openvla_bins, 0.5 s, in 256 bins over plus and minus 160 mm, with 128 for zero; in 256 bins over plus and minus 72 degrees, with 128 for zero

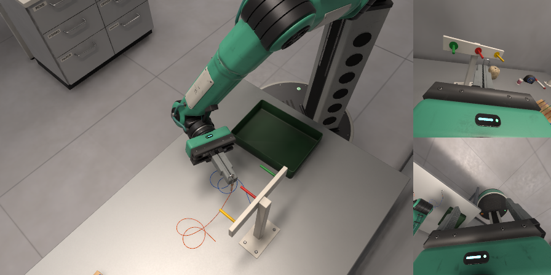R -149 -418 909, 6 56 83, -16 -81 56, 110. L 54 90 779, 47 75 -47, -88 34 -35, 2. Camera 883, -5 -56 -83

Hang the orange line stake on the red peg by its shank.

128 128 128 128 128 128 255 130 129 126 129 137 122 0
